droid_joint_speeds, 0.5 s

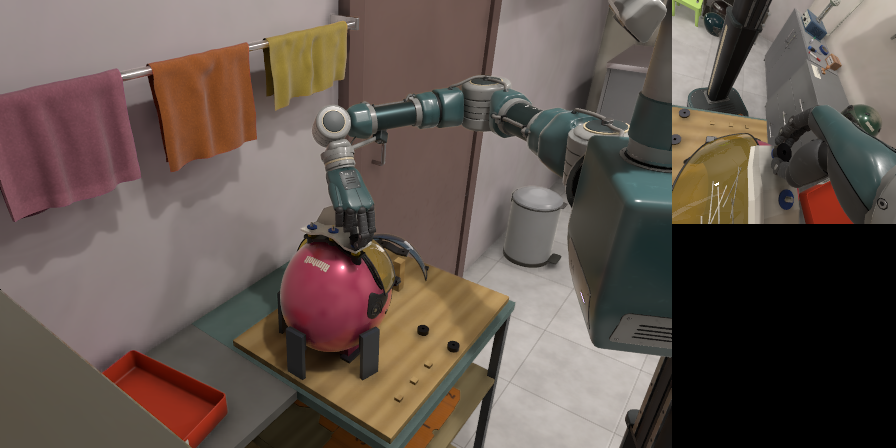R joints 85 66 -90 92 124 -90 -100, 443 -272 1083, 1 1 -100, -56 83 0, 18, tips 16 32 123, 24 64 125, 6 67 126, -10 43 56, -22 42 51. Torso joints 821. Base. Camera 308 642 1639, 17 -85 -50, -98 -19 0

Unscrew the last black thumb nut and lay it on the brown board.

[0.12, -0.30, -0.14, -0.07, -0.25, -0.55, -0.95, 0.96, -0.002, -0.018, 0.005, 0.001, 0.008, 0.003, -0.001, 0.008, 0.003, 0.000, 0.000, 0.000, 0.000, 0.000, 0.000, -0.005, 0.000, 0.000, 0.000]
